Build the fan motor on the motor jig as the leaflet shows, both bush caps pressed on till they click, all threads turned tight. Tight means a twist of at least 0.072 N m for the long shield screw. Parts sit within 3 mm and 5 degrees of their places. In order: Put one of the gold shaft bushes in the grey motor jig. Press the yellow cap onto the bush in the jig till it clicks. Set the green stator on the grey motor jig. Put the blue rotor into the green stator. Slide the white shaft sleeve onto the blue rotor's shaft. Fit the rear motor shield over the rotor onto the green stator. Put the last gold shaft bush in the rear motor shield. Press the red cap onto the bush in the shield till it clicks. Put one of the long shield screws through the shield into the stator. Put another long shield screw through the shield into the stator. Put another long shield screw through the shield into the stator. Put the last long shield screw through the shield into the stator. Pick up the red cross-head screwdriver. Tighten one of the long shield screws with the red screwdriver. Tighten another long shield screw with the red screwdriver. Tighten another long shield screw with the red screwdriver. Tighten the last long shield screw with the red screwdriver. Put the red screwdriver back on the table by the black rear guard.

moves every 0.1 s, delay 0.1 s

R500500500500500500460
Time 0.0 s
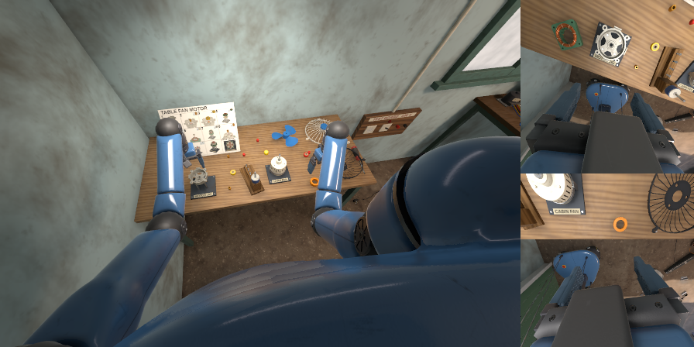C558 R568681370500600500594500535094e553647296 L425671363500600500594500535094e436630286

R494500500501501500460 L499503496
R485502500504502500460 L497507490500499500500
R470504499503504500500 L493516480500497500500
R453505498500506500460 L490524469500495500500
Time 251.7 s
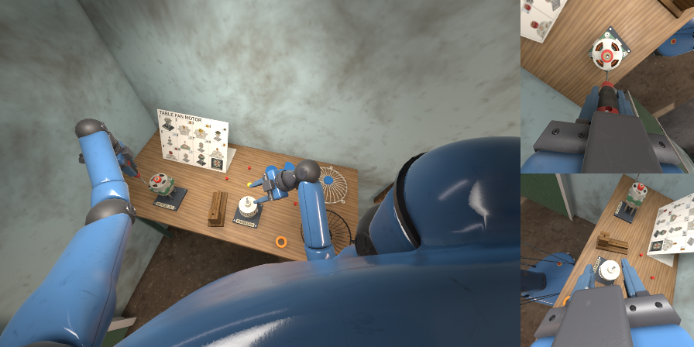C558 R494660327431572505475470592050e547654255 L367667358499600500522500402031e407615289

L500504500500559500500
L500504500500556499500
L500504500500534499500
L500504500500512500500
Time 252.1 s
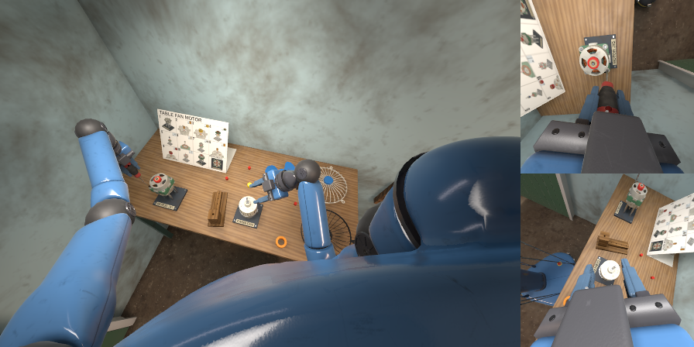C558 R494660327431572505475470592050e547654255 L367667358500600500444500417031e407615290

hold
hold
L500501500500498500500
L500498500500492500500
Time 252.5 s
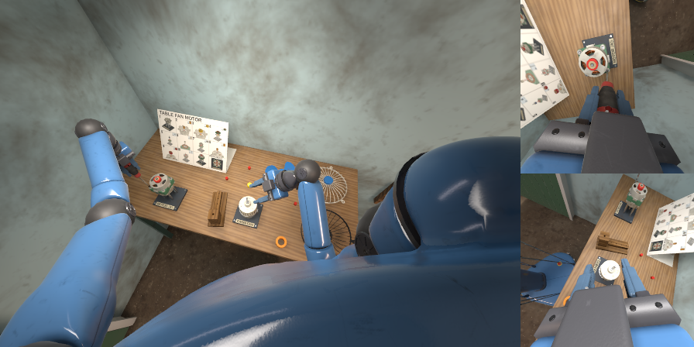C558 R494660327431572505475470592050e547654255 L367667358500600500440500420031e407615290

L500497500500473499500
L500497499500453499500
L501498499500445500500
L501499499500443500500
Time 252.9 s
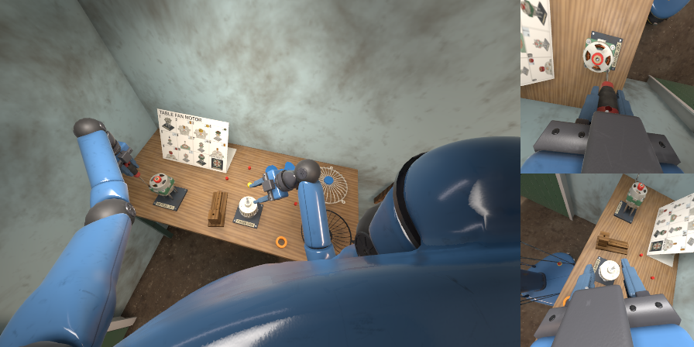C558 R494660327431573505475470592050e548654254 L367666358500600500488500401031e407615289

L501499500500442500500
L500500500500442500500
L500500500500442500500
L500500500500442500500
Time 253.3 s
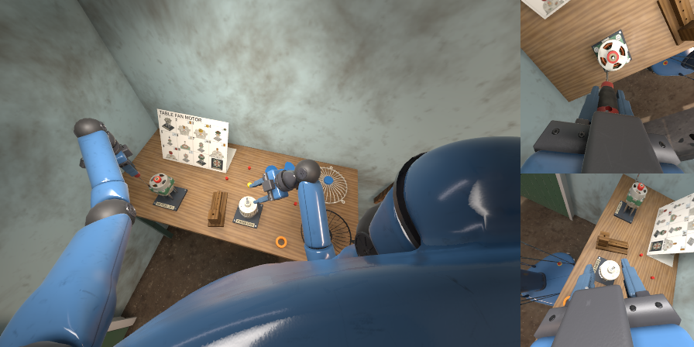C558 R494660327431572505475470592050e547654255 L367666358500600500569500428031e407615289

L500499500500442500500
L501499499500443500500
L501499499500443500500
L500499500500442499500
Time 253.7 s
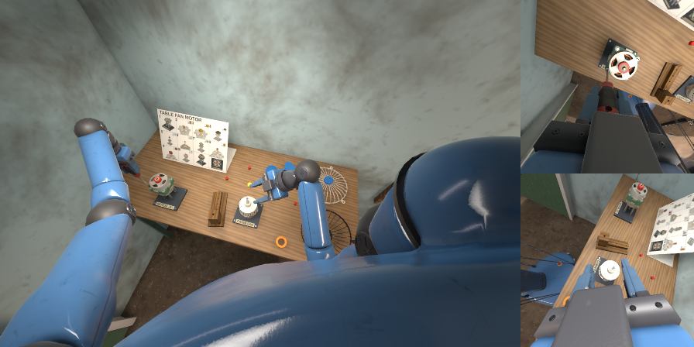C558 R494660327431572505475470592050e547654255 L367666358500600500600500508031e408616289

L500499500500442499500
L500500500500443500500
L500500500500443500500
L500499500500442500500
